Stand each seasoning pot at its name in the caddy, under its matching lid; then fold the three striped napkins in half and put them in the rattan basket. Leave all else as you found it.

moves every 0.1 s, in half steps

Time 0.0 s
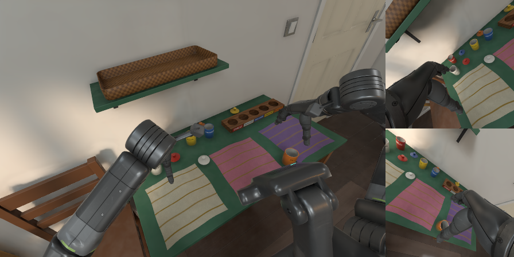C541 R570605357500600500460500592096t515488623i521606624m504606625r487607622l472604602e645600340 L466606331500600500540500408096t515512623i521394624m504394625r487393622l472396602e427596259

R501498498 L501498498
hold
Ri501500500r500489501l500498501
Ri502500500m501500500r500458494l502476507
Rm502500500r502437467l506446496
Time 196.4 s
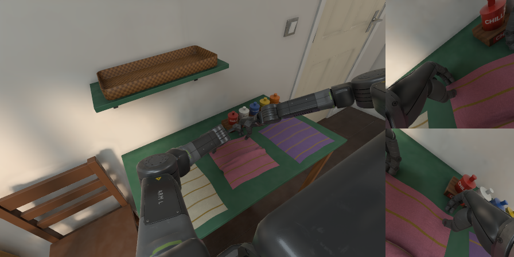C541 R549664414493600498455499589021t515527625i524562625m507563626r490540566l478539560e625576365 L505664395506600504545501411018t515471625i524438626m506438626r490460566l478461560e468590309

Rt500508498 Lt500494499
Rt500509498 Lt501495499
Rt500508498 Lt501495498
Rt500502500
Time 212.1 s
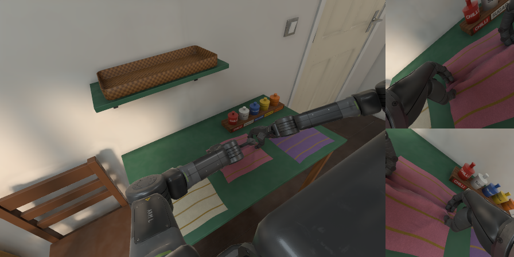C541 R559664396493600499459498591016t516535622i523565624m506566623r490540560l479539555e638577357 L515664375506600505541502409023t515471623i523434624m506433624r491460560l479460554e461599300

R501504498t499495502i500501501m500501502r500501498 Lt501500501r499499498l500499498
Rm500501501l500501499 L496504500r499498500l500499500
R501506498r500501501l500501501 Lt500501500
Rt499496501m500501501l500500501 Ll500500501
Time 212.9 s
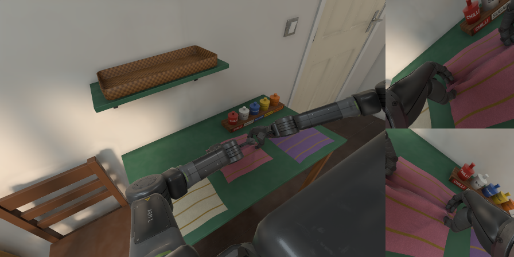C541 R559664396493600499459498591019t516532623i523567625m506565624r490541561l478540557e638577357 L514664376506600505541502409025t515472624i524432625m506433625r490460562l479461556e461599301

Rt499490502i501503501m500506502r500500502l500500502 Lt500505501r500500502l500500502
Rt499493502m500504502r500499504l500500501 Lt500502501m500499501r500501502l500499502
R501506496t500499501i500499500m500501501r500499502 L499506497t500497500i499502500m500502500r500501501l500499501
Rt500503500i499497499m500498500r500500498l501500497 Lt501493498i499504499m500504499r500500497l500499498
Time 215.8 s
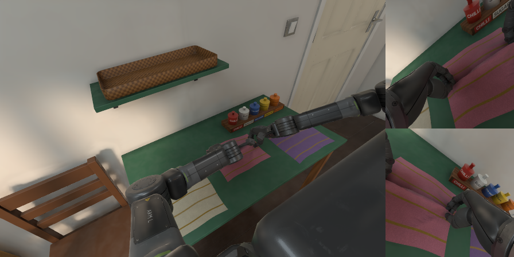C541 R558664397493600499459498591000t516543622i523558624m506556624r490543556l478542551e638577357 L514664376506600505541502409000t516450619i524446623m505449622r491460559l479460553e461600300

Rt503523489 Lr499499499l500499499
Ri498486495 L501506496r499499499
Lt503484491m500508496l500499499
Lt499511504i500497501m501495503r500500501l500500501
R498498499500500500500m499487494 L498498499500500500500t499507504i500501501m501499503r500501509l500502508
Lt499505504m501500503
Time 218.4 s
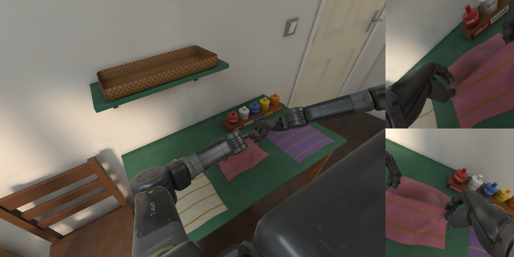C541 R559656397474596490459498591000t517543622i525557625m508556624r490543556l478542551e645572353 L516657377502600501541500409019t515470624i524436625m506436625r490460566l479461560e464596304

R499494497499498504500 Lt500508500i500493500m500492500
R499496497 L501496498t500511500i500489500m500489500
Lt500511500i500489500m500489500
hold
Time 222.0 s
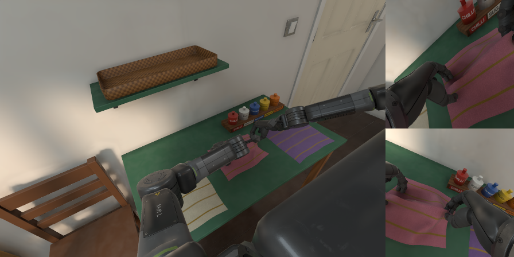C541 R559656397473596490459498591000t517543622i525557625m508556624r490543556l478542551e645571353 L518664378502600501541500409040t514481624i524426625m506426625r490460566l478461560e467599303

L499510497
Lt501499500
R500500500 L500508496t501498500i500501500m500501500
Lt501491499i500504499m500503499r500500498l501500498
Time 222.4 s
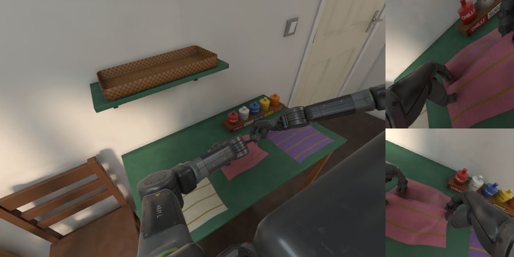C541 R559656397473596490459498591000t517543622i525557625m508556624r490543556l478542551e645571353 L518664378502600501541500409040t514481624i524426625m506426625r490460566l478461560e468599303

Lt501485498i499507499m500506499r500500497l501500497
L499506497t502483497i499508499m500507499r500500497
Lt503478495i499509498m500508498r500500497l501500497
L496506500t503483496i500507499m500507499r500500497
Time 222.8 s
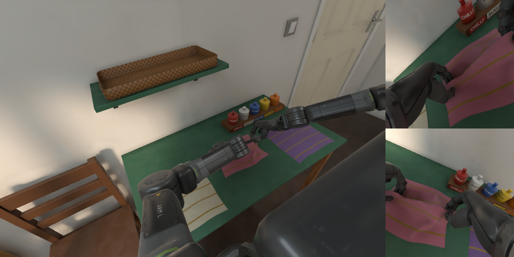C541 R559656397473596490459498591000t517543622i525557625m508556624r490543556l478542551e645571353 L518664378502600501541500409012t516462621i523435624m506435623r490460562l479461556e468600303

L497506497t501493498i500506499r500500497l500500498
Lt500501501i500504500r500500497l500500498
L498508493t499505503m500501501l500500498
Lt499507503i500502501m500499501r500499497l500499498
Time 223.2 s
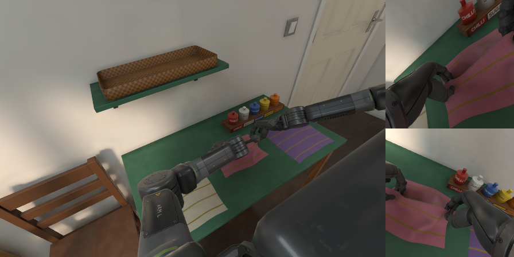C541 R559656397473596490459498591000t517543622i525557625m508556624r490543556l478542551e645571353 L518664378502600502541501409010t516462622i523437624m506438624r490460559l479461553e468600303

Lr500499499
R498498499 Lt499504502r499498500l500499500
Lt500503501i500501500m500500501r499499501
Lt500505501i500499500m500498501r500500503l500500502
Lt499507501i500497500m500497501r500501504l501501506
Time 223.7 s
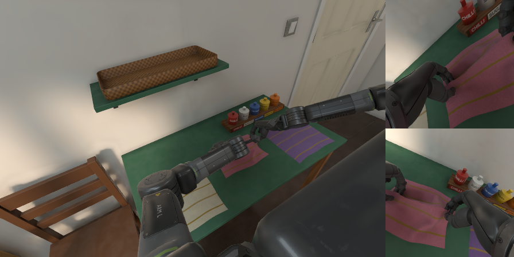C541 R559656397473596490459498591000t517543622i525557625m508556624r490543556l478542551e645571353 L518664378502600502541501409013t516465623i523437625m506437625r490459559l478459554e468600303

Lt499508502l500501505
Lt499509502i501497501m500496501r500500502l500501504
L498508493t499510502i501497501r500500502
Lt499506502i501499501m500499501r500501503
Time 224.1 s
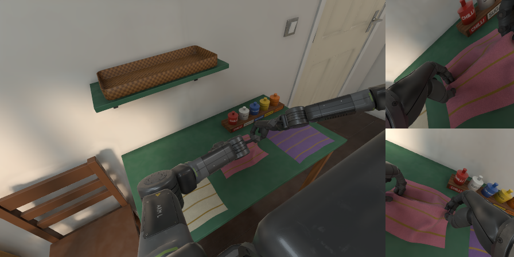C541 R559656397473596490459498591000t517543622i525557625m508556624r490543556l478542551e645571353 L518664378502600502541501409018t515469623i524435625m506435625r490459564l478461559e468600303

Lt500504501i500498500m500499500
L500508496t500497500i500501500m500501500r500500501l501500499
Lt500495499i500502499m500503499r500500497l501500497
Lt501490498i499505499m500505499
Lt502485495i499508498m500507498r500500497l501500497
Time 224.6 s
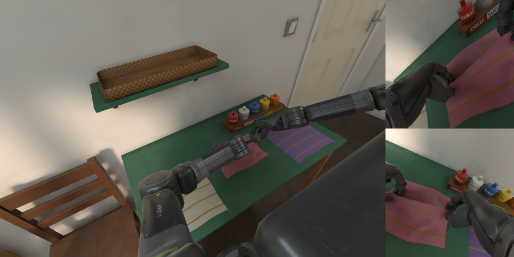C541 R559656397473596490459498591000t517543622i525557625m508556624r490543556l478542551e645571353 L518664377502600501541500409014t514466623i523437624m506438624r490460563l479461557e468600303

L496508499499500502500t503478491i499511497m499509496r500500497l501499498
Lt502483493m499508497l501499498
L498506495t501490496i499507498m500506498r500500497l500500498
Lt501492497m500505498l500500498
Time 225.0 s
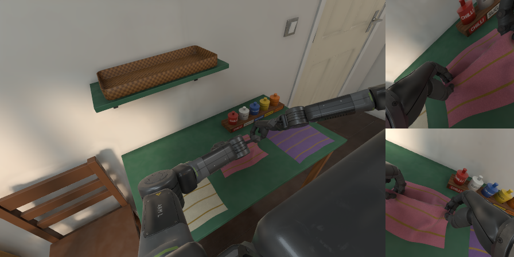C541 R559656397473596490459498591000t517543622i525557625m508556624r490543556l478542551e645571353 L518664378501600502541501409000t516455620i523441624m506441623r490460559l479460554e468600303

L498508495t501489496i499508498m500507497r500499498l500500498
Lr500499498l500499498
Lt502484493i498511497m499510496
Lt502483492i498511496m499511496r499499499l500499499
Lt502482491i498512495m500511495l500499499
Lt502481491i498513495m500511495r500498499
hold
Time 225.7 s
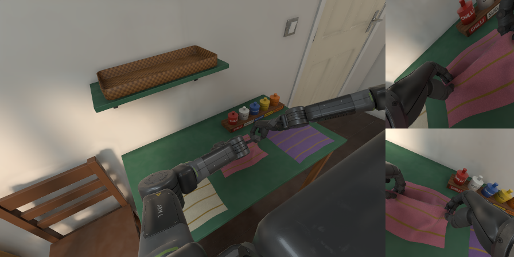C541 R559656397473596490459498591000t517543622i525557625m508556624r490543556l478542551e645571353 L518664378501600502541501409000t517455621i523442624m506443624r490458556l478459551e468600303

hold
L498508495
Lm500512495
hold
Lt502480490
Li498514495
hold
Lm499512494
hold
R498496499501500498500 L498504495499500497500
R499492497501502496500 L498498495
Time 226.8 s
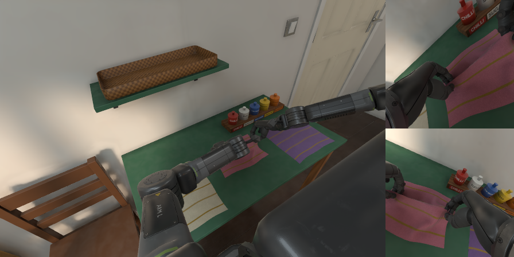C541 R559656397473596490459498591000t517543622i525557625m508556624r490543556l478542551e645571353 L518664378502600502541501409000t517455621i523442625m506444624r490457556l478459551e468600303

R499486497502500494500 L498490495500500496500
R499480497502500494500 L498478495500500496500t502479490
R499472497503500493500 L495468496502500494500i498514495m500510495
R499468497503500493500 L494462498502500494500
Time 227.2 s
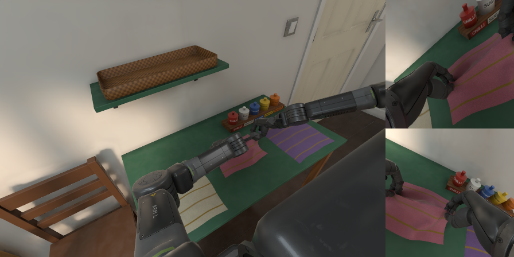C541 R559652397477597491459499591000t517543622i525557625m508556624r490543556l478542551e645570353 L518660377505600502541500409000t517454621i524443625m506445624r490457556l478459551e465599303

R499464497503500493500 L496458499502500494500
R501464498502500494500 L499456497502500494500t502478489m499511494
R499462497501500496500 L497456497502500494500i497514494e483482504
R499462497501500496500 L497458497502500494500
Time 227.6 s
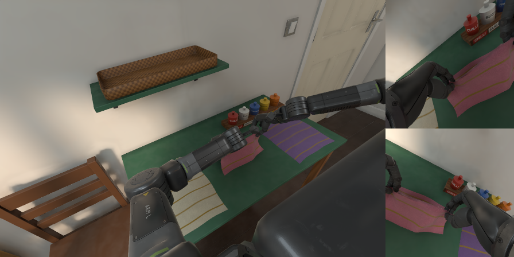C541 R559645397481598493459499591000t517543622i525557625m508556624r490543556l478542551e646567353 L517651377509600504540500409000t517454622i524443625m505446623r490457556l478459551e461596303

R499460497 L496456499i497515494
R499460497501500496500 L497456497501500496500m500511495
R497460497 L497456497501500496500
R496462494 L498456495
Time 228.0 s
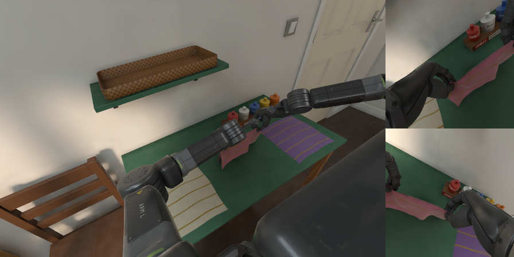C541 R559637396483598493459499591000t517543622i525557625m508556624r490543556l478542551e648565352 L517643377511599505541500409000t518454622i525443625m506446624r490457556l478459551e458594303

R496462494501500498500 L497454497501500498500t501477489m499511494
R495460496 L496456494501498498500e491478507
R496460494 L494456493i495515494m499512494
R494460493 L494456493t501477488
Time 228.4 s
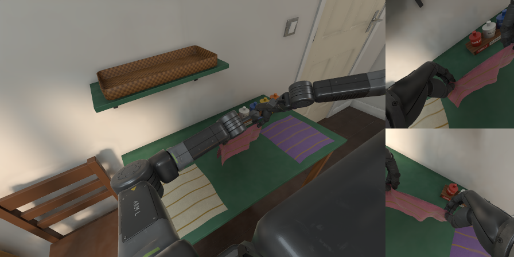C541 R558630396483598494459499591000t517543622i525557625m508556624r490543556l478542551e648563352 L516634377512599505541500409000t518454622i524443626m507446624r490457556l478459551e456590304

R494462493 L494456493i496516493
R492460493 L495456492501500498500i496517493
R494460493 L493454491
R492460493501498498500 L493456491
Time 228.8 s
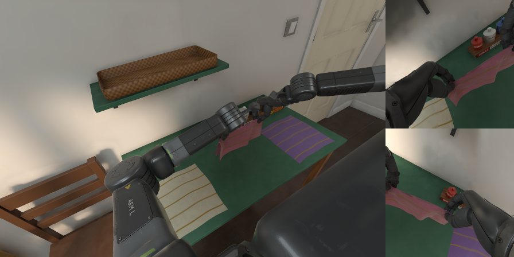C541 R557622395483598494459499591000t517543622i525557625m508556624r490543556l478542551e649561351 L515626375513599505541499409000t518454622i524442626m508446625r490457556l478459551e454587304

R494462493e502484501 L492456493
R494464493 L494458493500498500500
R494466493 L495464492
R494472493 L496470494e496480505
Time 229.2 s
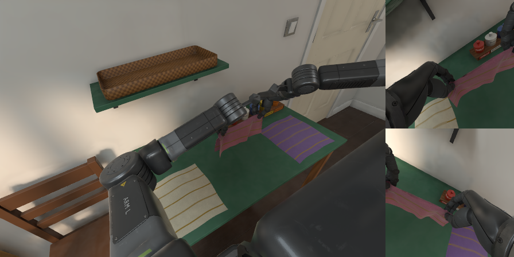C541 R556616394484599494458499591000t517543622i525557625m508556624r490543556l478542551e649559352 L514618374513599505542499409000t518454622i524442626m508446625r490457556l478459551e453583305

R496480494 L496478494
R497486497 L497484497
L497492497
hold
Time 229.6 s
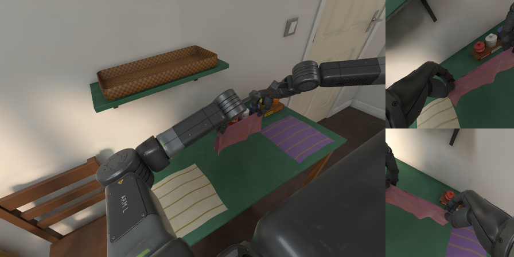C541 R555614394484599494458499591000t517543622i525557625m508556624r490543556l478542551e649558352 L514616374513599505542499409000t518454622i524442626m508446625r490457556l478459551e452581306

hold
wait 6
R499496497502500501500
hold
hold
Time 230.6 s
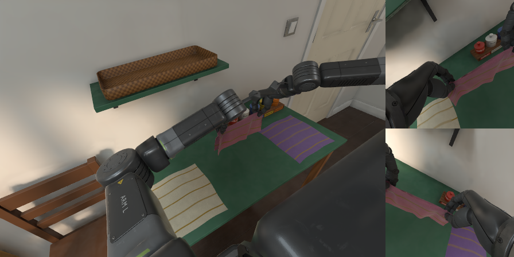C541 R555614394484599495458498591000t517543622i525557625m508556624r490543556l478542551e649558352 L514616374513599505542499409000t518454622i524442626m508446625r490457556l478459551e452581305

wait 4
R498488495 L498486495
R494474493502500501500 L494472493504500501500
R486456491505498504500 L486454491505500504500
R481440489507498505500 L483442487507498505500
